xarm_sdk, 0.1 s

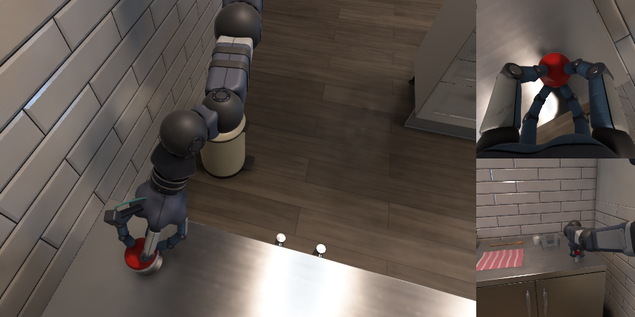R 687 -28 62, 47 -24 -85, -86 -34 -38, 34, tips 0 -28 146, 31 -2 147, 0 22 145, -23 1 145. Base. Camera 825 199 643, -53 -17 -83, -28 96 -2
arm.set_servo_cartesian([687.1, -27.9, 61.5, -155.7, -21.7, -78.1])
arm.set_gripper_position(194)
arm.move_thumb(0.0, -28.3, 145.9)
arm.move_index(31.2, -1.9, 146.6)
arm.move_middle(0.4, 22.1, 144.6)
arm.move_ring(-23.1, 1.2, 144.8)
base.move(0.0, 0.0, 0.0)

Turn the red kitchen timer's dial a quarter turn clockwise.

arm.set_servo_cartesian([684.2, -27.6, 61.8, -157.7, -20.8, -77.1])
arm.set_gripper_position(149)
arm.move_thumb(0.0, -22.5, 144.5)
arm.move_index(20.2, 0.4, 143.6)
arm.move_middle(-0.3, 20.6, 144.1)
arm.move_ring(-20.7, 0.1, 144.1)
base.move(-0.2, 0.0, 0.0)
